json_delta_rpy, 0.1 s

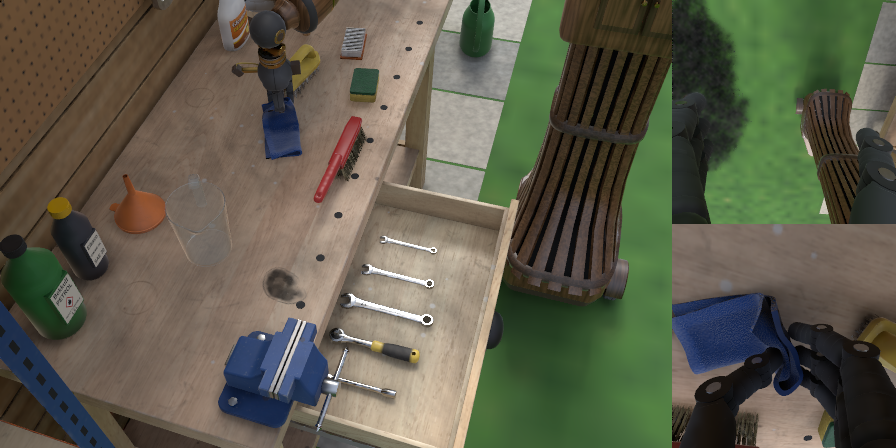R 378 -750 230, -12 -3 -99, -92 -37 12, 5, tips 0 -9 145, 23 13 147, 0 14 148, -23 13 147. L 435 370 454, 0 0 -100, 0 -100 0, 126, tips 0 76 145, 23 -74 147, 0 -74 147, -23 -74 147. Camera 1517 -176 1350, -58 -23 -78, -32 95 -5

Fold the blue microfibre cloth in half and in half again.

{"right": {"position": {"x": 7.1, "y": 3.3, "z": 0.9}, "rotation": {"roll": -0.2, "pitch": 0.5, "yaw": -0.1}, "grip": 0.00}}
